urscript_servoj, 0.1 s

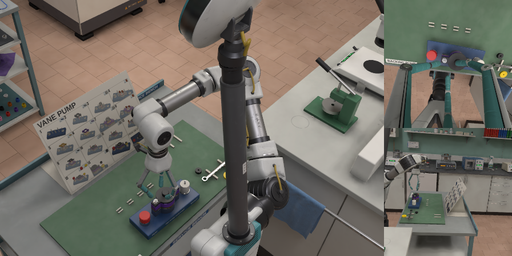R joints 141 30 -102 116 -54 85 12, 362 -16 158, -1 -1 -100, -36 -93 2, 46, tips 0 -29 199, 26 15 200, -25 14 200. Torso joints 211. Camera -281 596 1375, 45 -53 -72, -73 -68 5
servoj([2.4648, 0.5229, -1.7798, 2.0325, -0.9439, 1.4808, 0.2093])
rq_move(188)
set_thumb([0.000, -0.029, 0.199])
set_index([0.026, 0.015, 0.200])
set_middle([-0.025, 0.014, 0.200])
set_torso([0.211])

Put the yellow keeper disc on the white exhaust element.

servoj([2.5279, 0.7236, -1.8327, 2.1453, -0.9394, 1.5212, 0.3243])
set_middle([-0.026, 0.014, 0.200])
